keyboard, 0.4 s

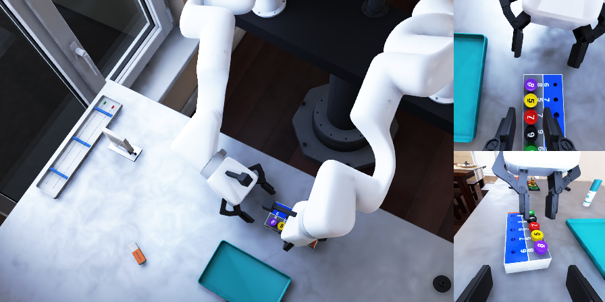R -89 1265 404, 72 39 -57, -60 -6 -80, 89. L -13 1223 331, -36 91 19, 46 0 89, 36. Camera 1307, -13 91 40, 99 14 0

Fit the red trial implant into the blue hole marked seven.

R> d17 f12 s11 L> d1 f18 w1
